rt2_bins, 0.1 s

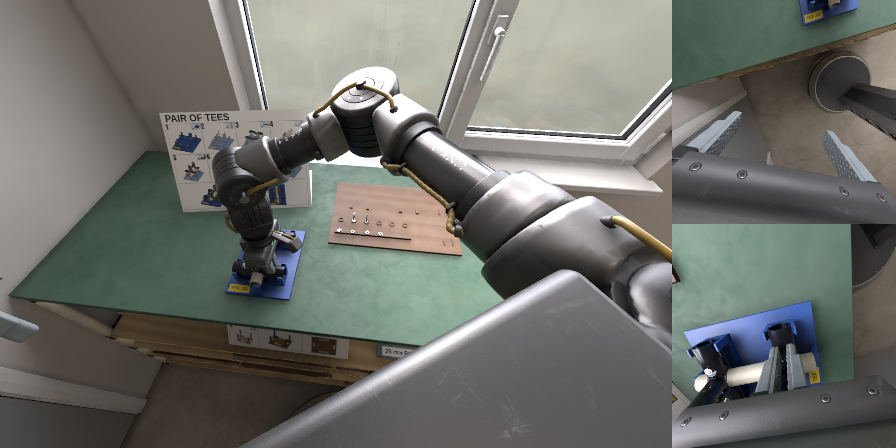R 495 -31 76, 0 0 -100, -85 53 0, 9. L 420 290 333, 0 0 -100, -87 -50 0, 110. Base. Camera 119 -32 654, 57 -27 -77, -43 -90 0

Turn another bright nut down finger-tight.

0 127 128 128 128 128 98 239 128 128 128 128 128 128 0 128 128 128
